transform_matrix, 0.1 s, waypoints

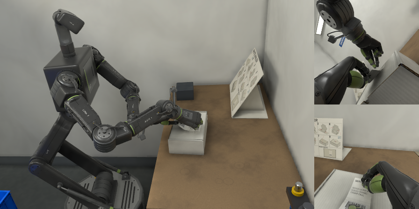R 610 -172 118, 16 56 -82, 96 -28 0, 0, tips 15 41 124, 24 50 125, 6 50 125, -10 41 60, -21 40 55. L 533 -146 113, 79 26 -56, -61 18 -77, 0, tips 15 -44 123, 23 -55 125, 6 -54 124, -10 -43 56, -22 -42 51. Base. Camera 531 -1350 884, -7 87 -48, 99 2 -11
right matrix: 0.229 0.961 0.158 0.610 0.783 -0.278 0.556 -0.172 0.578 -0.004 -0.816 0.118; gripper: 0.000; thumb: 0.015 0.041 0.124; index: 0.024 0.050 0.125; middle: 0.006 0.050 0.125; ring: -0.010 0.041 0.060; little: -0.021 0.040 0.055
left matrix: 0.101 -0.606 0.789 0.533 -0.949 0.180 0.259 -0.146 -0.299 -0.775 -0.557 0.113; gripper: 0.000; thumb: 0.015 -0.044 0.123; index: 0.023 -0.055 0.125; middle: 0.006 -0.054 0.124; ring: -0.010 -0.043 0.056; little: -0.022 -0.042 0.051
base: 0.000 0.000 0.000

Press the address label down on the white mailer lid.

right matrix: 0.227 0.961 0.158 0.614 0.786 -0.277 0.553 -0.160 0.575 -0.001 -0.818 0.096; thumb: 0.015 0.045 0.123; index: 0.023 0.048 0.125; middle: 0.006 0.049 0.124; ring: -0.010 0.040 0.061; little: -0.020 0.040 0.056
left matrix: 0.102 -0.603 0.791 0.533 -0.949 0.181 0.260 -0.146 -0.300 -0.777 -0.554 0.112; thumb: 0.017 -0.060 0.116; index: 0.022 -0.046 0.122; middle: 0.005 -0.046 0.121; ring: -0.010 -0.042 0.058; little: -0.021 -0.042 0.052
